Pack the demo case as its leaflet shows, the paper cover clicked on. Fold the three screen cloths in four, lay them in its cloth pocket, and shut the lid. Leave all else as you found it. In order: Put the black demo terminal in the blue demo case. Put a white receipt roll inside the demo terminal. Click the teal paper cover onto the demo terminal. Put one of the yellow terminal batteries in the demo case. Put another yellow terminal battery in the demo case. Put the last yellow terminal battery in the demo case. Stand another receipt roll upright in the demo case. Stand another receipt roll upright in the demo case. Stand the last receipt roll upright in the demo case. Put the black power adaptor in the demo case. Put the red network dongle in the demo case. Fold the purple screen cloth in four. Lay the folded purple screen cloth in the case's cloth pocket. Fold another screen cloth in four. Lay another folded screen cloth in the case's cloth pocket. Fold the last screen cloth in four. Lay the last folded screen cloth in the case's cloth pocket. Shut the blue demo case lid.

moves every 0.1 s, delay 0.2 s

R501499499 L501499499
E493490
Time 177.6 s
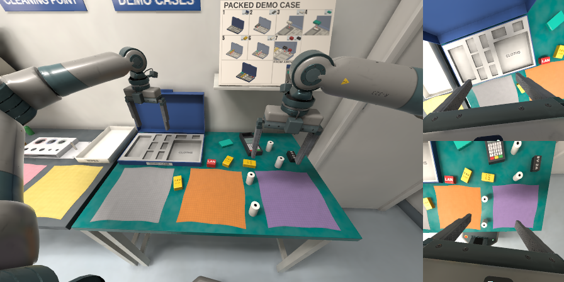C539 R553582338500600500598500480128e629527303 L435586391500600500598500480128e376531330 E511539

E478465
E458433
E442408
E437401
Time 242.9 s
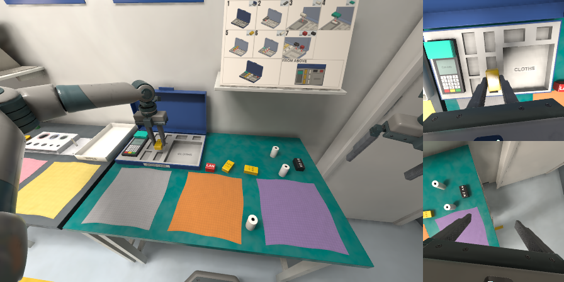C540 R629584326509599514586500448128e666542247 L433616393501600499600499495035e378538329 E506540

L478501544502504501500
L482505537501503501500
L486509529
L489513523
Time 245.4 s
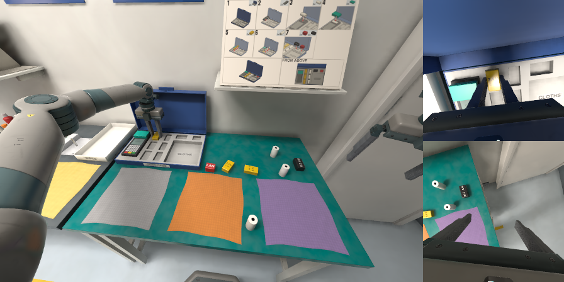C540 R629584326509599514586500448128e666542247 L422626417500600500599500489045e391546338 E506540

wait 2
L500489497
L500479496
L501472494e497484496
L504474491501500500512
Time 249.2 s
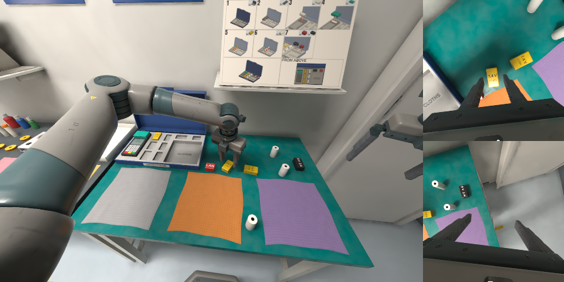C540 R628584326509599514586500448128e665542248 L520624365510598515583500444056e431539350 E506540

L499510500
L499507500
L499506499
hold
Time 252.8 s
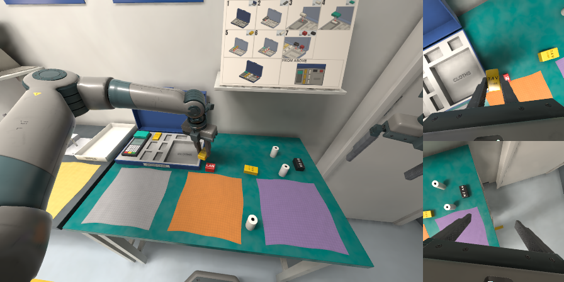C540 R629584326509599514586500448128e665542247 L487613372508598516593499462035e400532341 E506540

L445497517500489501500e466500482
L447498517500491500500e466503481
L449499517500493500500e469506482
L450500518500495500500e473505483
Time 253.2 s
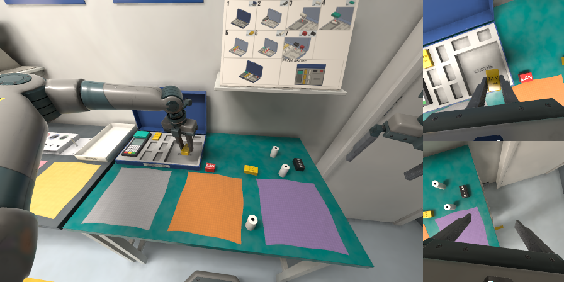C540 R629584326509599514586500448128e665542247 L467612379505598517597499475035e386533334 E506540

L452501519500495500500e476505484
L453501519500495500500e480505486
L454501519501495501500e482505487
L454501519501495501500e484505488
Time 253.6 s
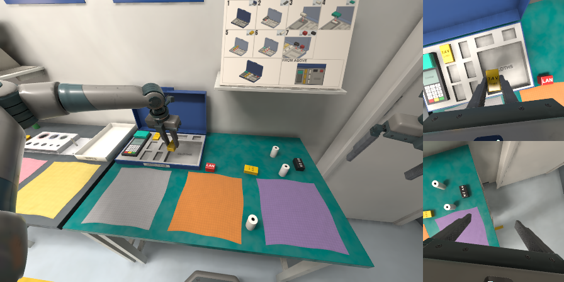C540 R629584326509599514586500448128e666542247 L449613386504599517598499481035e376534328 E506540

L455502519501495500500e485507489
L456503519500495500500e487506490
L459504518500496500500
L466508514
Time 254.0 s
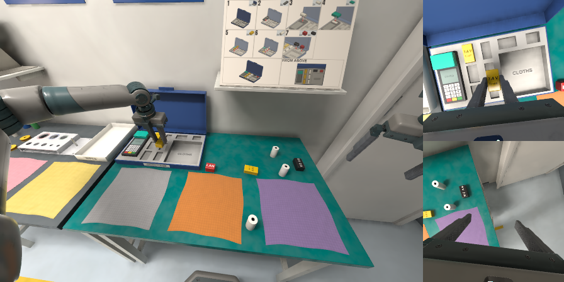C540 R629584326509599514586500448128e666542247 L433614393503598517599499487035e370537323 E506540

L473511511
L479514508501499501500
L482514507
L489510504
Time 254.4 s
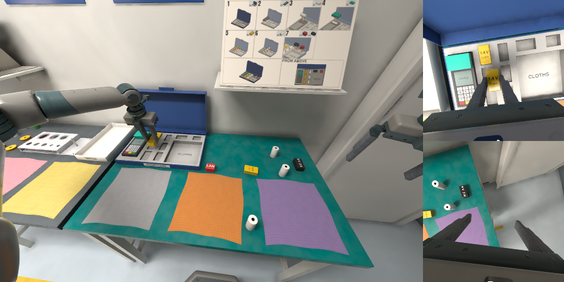C540 R629584326509599514586500448128e666542247 L422618398502599517599499490035e367540321 E506540

hold
hold
hold
hold
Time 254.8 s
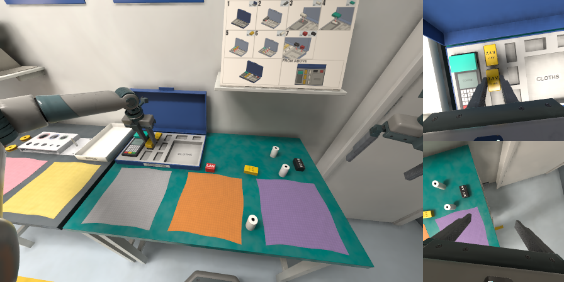C540 R629584326509599514586500448128e666542247 L420621399502598517600500490035e367541321 E506540

hold
hold
L501499499
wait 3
L500501498
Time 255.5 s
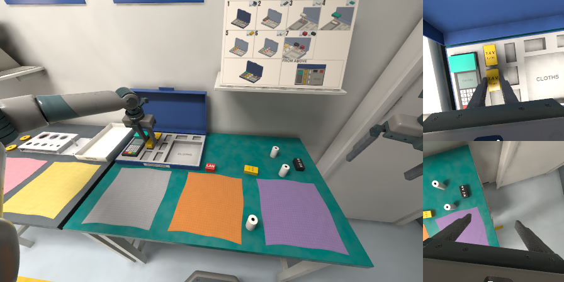C540 R629584326509599514586500448128e666542247 L420621399502598517600500490035e367541321 E506540

L501504498
L501505498
L500505499
L500504499
L499505499
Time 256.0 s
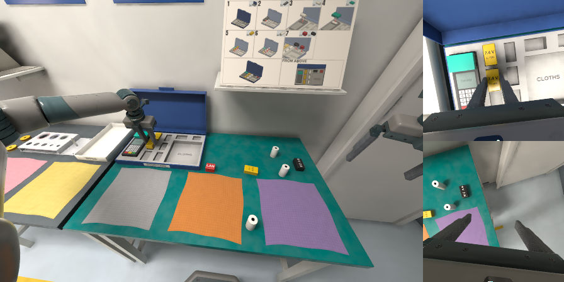C540 R629584326509599514586500448128e666542247 L420623399502598517600500490035e367542321 E506540

L500505499
L500504499
L500502499
hold
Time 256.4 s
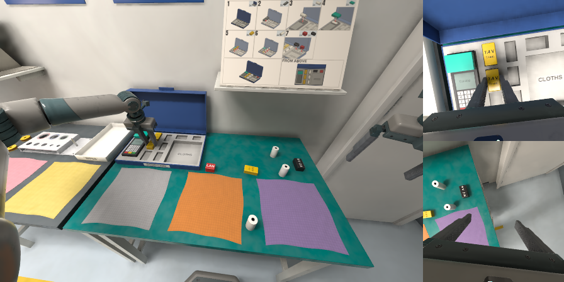C540 R629584326509599514586500448128e666542247 L420625399502598517600500490035e367543321 E506540

hold
hold
L500499499500500499510
L500499499500500499509
hold
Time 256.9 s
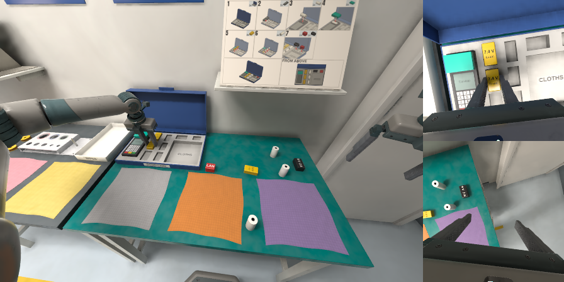C540 R629584326509599514586500448128e666542247 L420625399502598517599500490045e367543321 E506540

hold
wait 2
L499489497
L499479495e499490498
L501472494e499486497
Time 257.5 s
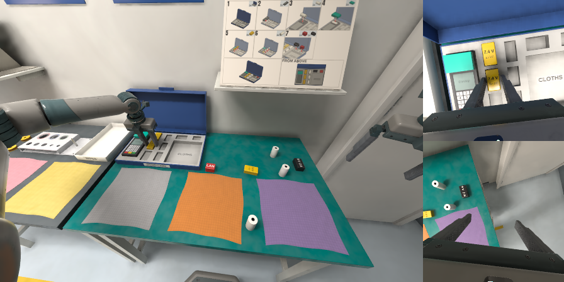C540 R629584326509599514586500448128e666542247 L420625399503598517599499490044e367543321 E506540

L506474492500501500512
L517481487500507501500
L530489483499514502500
L540495479498519502500
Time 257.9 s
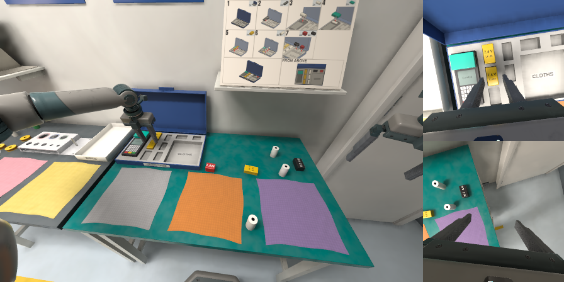C540 R629584326509599514586500448128e666542248 L422615396503598518599499488056e366538319 E506540

L545497478498521502500e516494514
L546498477498521502500
L547498477499521502500
L546498476499520502500
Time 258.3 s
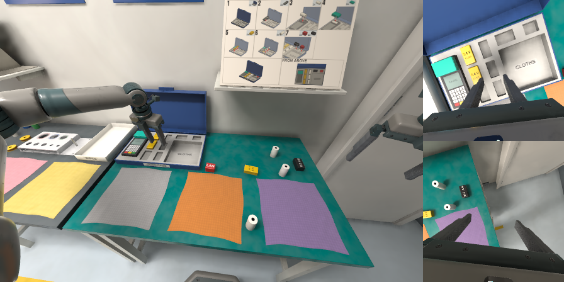C540 R629584327509599514586500448128e666542248 L438614389504599515593502463056e371536324 E506540

L546498476499520501500
L546498477498520501500e526494518
L546499477498520502500
L546498477498521502500
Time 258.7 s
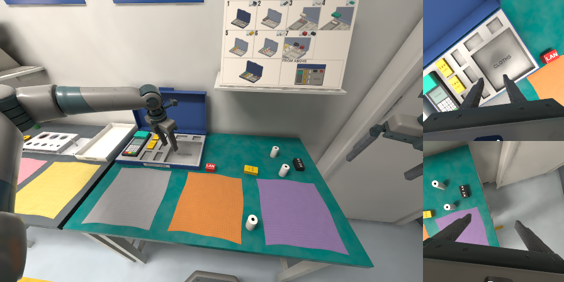C540 R629584326509599514586500448128e666542248 L455614380505599512581503441056e378535330 E506540

L546499477499521502500
L546499478499520501500
L547499480499520501500e537497519
L547500482498520501500e540497519
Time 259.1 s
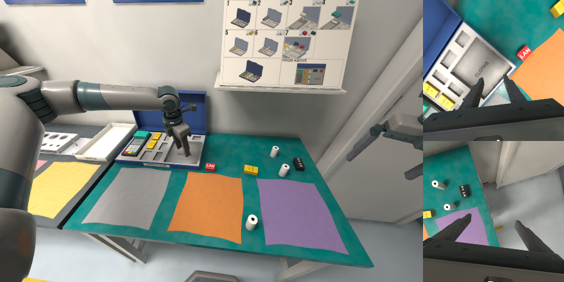C540 R629584326509599514586500448128e665542248 L472614372505599510562505422056e390533336 E506540

L548501483498521502500e544498519
L548502485499520502500e546501518
L549503487499519501500e546502516
L549503489499518501500
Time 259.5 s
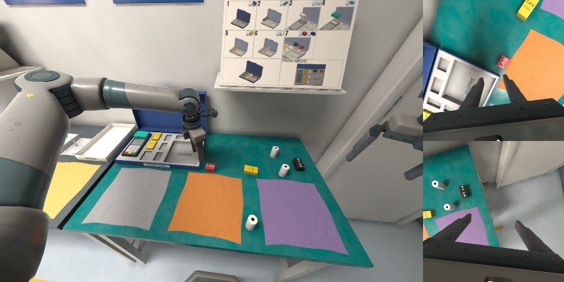C540 R629584326509599514586500448128e665542248 L490614366504600506540504408056e405532343 E506540

L550504491499518501500
L551504492499518501500
L551505493499518501500
L552506494499518501500
